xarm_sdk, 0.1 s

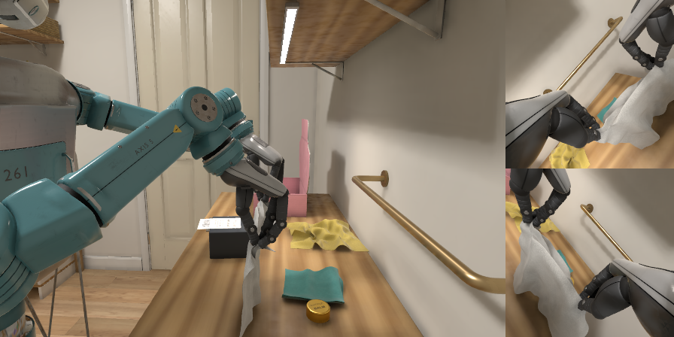R 584 -69 174, 0 0 -100, 98 21 0, 0, tips 16 36 124, 21 49 125, 4 46 125. L 584 116 193, 0 0 -100, -98 20 0, 0, tips 15 -39 125, 22 -50 126, 4 -46 125. Base. Camera 600 -537 378, -7 98 -19, 100 7 0
right.set_servo_cartesian([583.8, -69.5, 174.5, -179.8, -0.2, 102.4])
right.set_gripper_position(0)
right.move_thumb(15.7, 36.1, 124.4)
right.move_index(21.2, 49.0, 125.0)
right.move_middle(4.2, 46.3, 125.2)
left.set_servo_cartesian([584.4, 115.9, 192.6, -179.9, 0.1, -101.6])
left.set_gripper_position(0)
left.move_thumb(15.0, -38.5, 124.7)
left.move_index(21.6, -50.3, 125.6)
left.move_middle(3.5, -45.9, 124.8)
base.move(0.0, 0.0, 0.0)

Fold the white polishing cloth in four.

right.set_servo_cartesian([585.9, -69.3, 176.2, -179.8, -0.1, 102.4])
right.move_thumb(20.7, 76.8, 102.3)
right.move_index(18.0, 23.1, 109.9)
right.move_middle(5.4, 33.0, 116.1)
left.set_servo_cartesian([586.0, 116.4, 200.6, -179.9, 0.1, -101.7])
left.move_thumb(20.7, -78.8, 101.8)
left.move_index(18.3, -23.1, 110.6)
left.move_middle(5.5, -33.4, 116.7)
